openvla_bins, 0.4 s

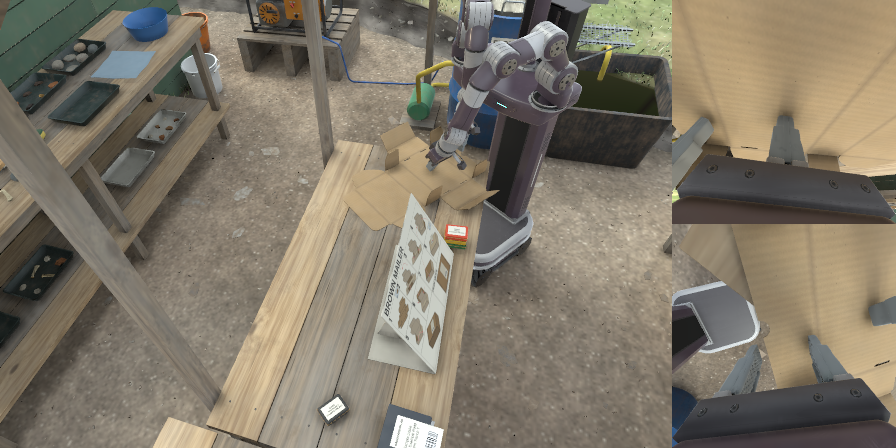R 467 -294 1872, -8 76 65, -83 31 -46, 66. L 362 -220 1813, -20 38 90, -82 44 -36, 0. Base. Camera 1288, -8 -64 -76

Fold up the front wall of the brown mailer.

120 129 121 128 128 128 179 130 129 130 128 128 128 0 128 128 128
